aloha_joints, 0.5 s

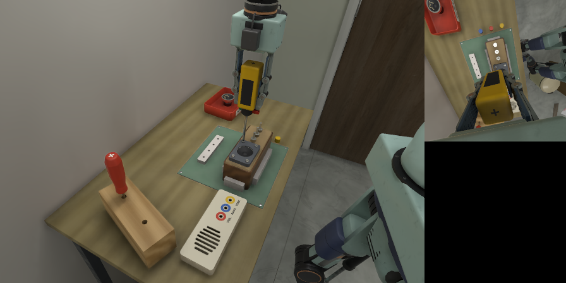R joints -13 17 -48 121 17 49 -122, 366 -188 218, 0 0 -100, -97 24 0, 41. Torso joints 437. Camera 345 359 525, 15 -76 -64, -98 -21 2
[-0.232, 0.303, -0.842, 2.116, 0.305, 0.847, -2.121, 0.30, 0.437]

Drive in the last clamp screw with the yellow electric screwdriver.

[-0.221, 0.294, -0.827, 2.117, 0.290, 0.846, -2.171, 0.20, 0.437]
